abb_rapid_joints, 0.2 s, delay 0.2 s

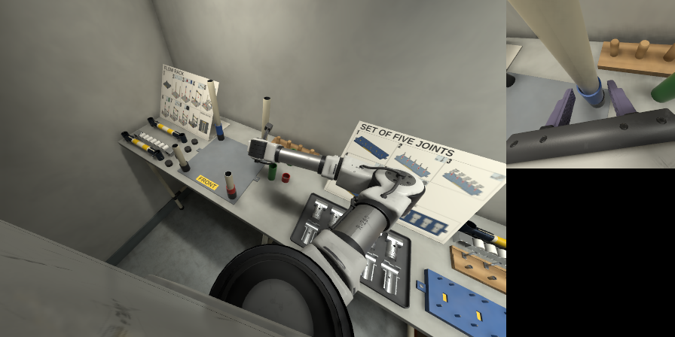R joints 42 88 -102 119 -148 69 84, 807 146 86, 75 10 -65, 13 -99 0, 54. Torso joints 686. Base. Camera 244 23 623, 61 19 -77, 29 -96 0
MoveAbsJ [42.2,87.8,-102.0,119.0,-147.7,68.6,84.2], vmax, fine, tool0;
g_MoveTo 54.1;
Set_torso [686.4];
Set_base [0.0,0.0,0.0];

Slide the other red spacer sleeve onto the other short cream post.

MoveAbsJ [51.8,94.1,-97.3,129.6,-138.7,64.9,78.3], vmax, fine, tool0;
Set_torso [684.5];
Set_base [0.0,0.1,0.0];
